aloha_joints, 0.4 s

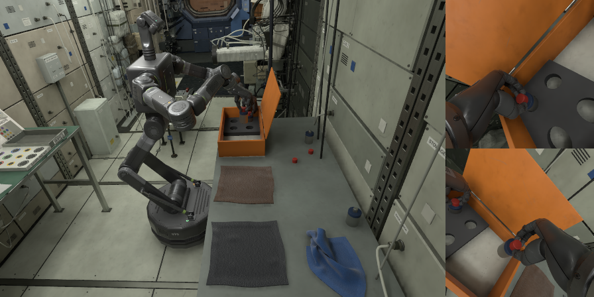R joints 81 49 -69 115 -119 81 -130, 484 -162 233, 0 0 -100, 97 24 0, 14, tips 16 32 124, 24 64 125, 7 58 125, -10 43 56, -22 42 51. L joints 58 34 -65 103 37 -75 48, 516 94 85, 0 1 -100, -97 26 0, 16, tips 15 -28 124, 24 -59 125, 6 -60 125, -10 -43 56, -22 -42 51. Torso joints 318. Base. Camera 503 -1380 797, -10 83 -55, 99 7 -7
[1.015, 0.585, -1.137, 1.805, 0.648, -1.308, 0.832, 0.17, 0.015, -0.028, 0.124, 0.024, -0.059, 0.125, 0.006, -0.060, 0.125, -0.010, -0.043, 0.056, -0.022, -0.042, 0.051, 1.421, 0.856, -1.201, 2.015, -2.069, 1.413, -2.272, 0.14, 0.016, 0.032, 0.124, 0.024, 0.064, 0.125, 0.007, 0.058, 0.125, -0.010, 0.043, 0.056, -0.022, 0.042, 0.051, 0.318, 0.000, 0.000, 0.000]

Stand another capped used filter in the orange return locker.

[1.015, 0.585, -1.137, 1.805, 0.648, -1.308, 0.832, 0.27, 0.014, -0.023, 0.124, 0.024, -0.065, 0.125, 0.006, -0.067, 0.125, -0.011, -0.044, 0.056, -0.022, -0.042, 0.051, 1.421, 0.856, -1.201, 2.015, -2.068, 1.413, -2.272, 0.00, 0.018, 0.049, 0.118, 0.022, 0.047, 0.119, 0.006, 0.057, 0.124, -0.010, 0.042, 0.056, -0.021, 0.041, 0.052, 0.318, 0.000, 0.000, 0.000]
